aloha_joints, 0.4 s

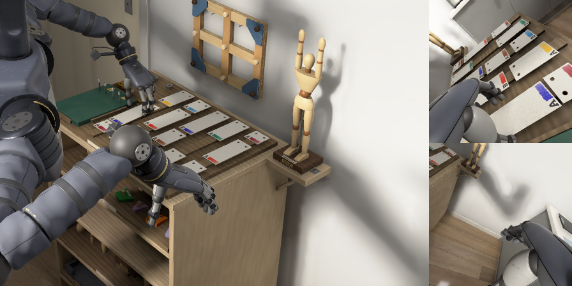R joints 108 108 -83 137 -83 74 -169, 341 -360 257, 0 0 -100, 94 34 0, 96, tips 15 -12 123, 21 106 124, 4 106 125, -13 107 122, -28 104 102. L joints 67 98 -92 102 128 -48 -76, 373 455 46, 0 0 -100, -54 84 0, 61, tips 15 -9 125, 24 -85 125, 6 -84 125, -10 -40 66, -21 -39 60. Torso joints 644. Base. Camera 126 -1453 1109, 21 82 -53, 97 -23 4
[1.167, 1.706, -1.606, 1.782, 2.228, -0.833, -1.320, 0.64, 0.015, -0.009, 0.125, 0.024, -0.085, 0.125, 0.006, -0.084, 0.125, -0.010, -0.040, 0.066, -0.021, -0.039, 0.060, 1.881, 1.883, -1.452, 2.398, -1.451, 1.284, -2.941, 1.00, 0.015, -0.012, 0.123, 0.021, 0.106, 0.124, 0.004, 0.106, 0.125, -0.013, 0.107, 0.122, -0.028, 0.104, 0.102, 0.644, 0.000, 0.000, 0.000]

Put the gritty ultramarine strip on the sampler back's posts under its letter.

[1.147, 1.688, -1.633, 1.765, 2.248, -0.796, -1.359, 0.64, 0.015, -0.009, 0.125, 0.024, -0.085, 0.125, 0.006, -0.085, 0.126, -0.010, -0.040, 0.066, -0.021, -0.040, 0.060, 1.882, 1.883, -1.451, 2.399, -1.451, 1.284, -2.941, 1.00, 0.015, -0.012, 0.123, 0.021, 0.106, 0.124, 0.004, 0.106, 0.125, -0.013, 0.107, 0.122, -0.028, 0.104, 0.102, 0.644, 0.000, 0.000, 0.000]
